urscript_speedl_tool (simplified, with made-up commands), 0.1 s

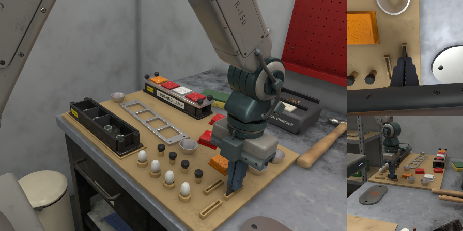R 140 372 421, 0 100 -1, 68 -1 -73, 2. Base. Camera 415, 2 48 88, 100 -5 0

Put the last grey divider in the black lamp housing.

speedl(in_tool([-0.015, -0.061, -0.105, 0.00, 0.00, 0.00]), a=5)
rq_move(255)
set_base([0.000, 0.000, 0.00])
